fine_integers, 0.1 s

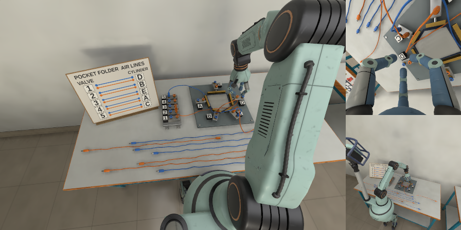R 487 -206 975, -21 -29 -93, 89 33 -30, 33, tips 0 -25 147, 21 12 147, -21 12 147. Base. Head -5 60. Camera 35 204 1551, 50 -4 -87, -9 -100 0
48723,-20607,97505,-17236,-25529,5730,3307,0,-2462,14677,2135,1200,14680,-2124,1217,14705,0,0,0,-867,10456

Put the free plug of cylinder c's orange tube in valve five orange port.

47301,-26614,96746,-14895,-26740,7009,3306,0,-2444,14672,2156,1273,14695,-2112,1216,14709,0,-8,0,-871,10454
